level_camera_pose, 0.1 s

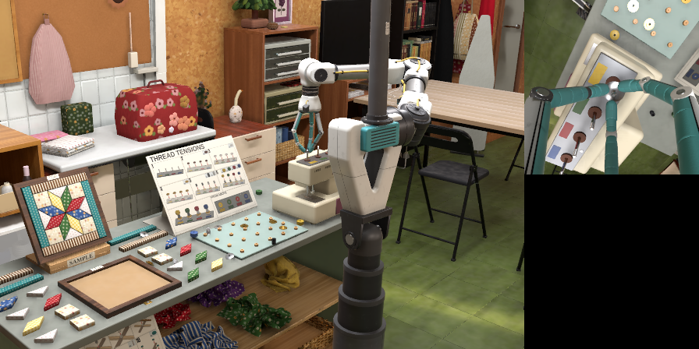R 176 679 2303, 0 100 1, -72 -1 69, 16, tips 0 -10 199, 15 7 199, -14 8 198. Base. Camera 1717, 0 32 95, 100 -1 0
R544670826500600501428499569016t500500500i500500500m500500500 B500500500

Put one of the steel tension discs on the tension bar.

R544670826500600500428500569001t500508498i487493496m511494496
